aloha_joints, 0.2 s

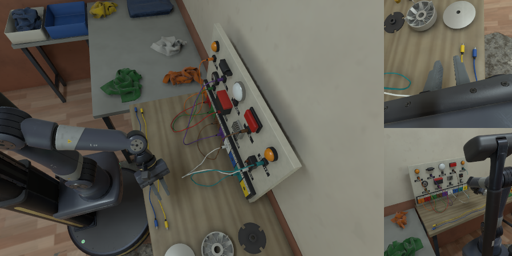R joints 10 -2 109 -46 59 84, 374 -193 138, 21 -67 -71, -96 -30 -1, 23. Torso joints 356. Base. Camera 394 -395 925, 17 49 -86, 96 -27 4
[0.167, -0.036, 1.904, -0.811, 1.028, 1.458, 0.21, 0.356, 0.000, 0.000, 0.000]

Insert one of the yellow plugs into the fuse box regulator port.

[0.286, 0.059, 1.879, -0.846, 1.006, 1.547, 0.21, 0.356, 0.000, 0.000, 0.000]
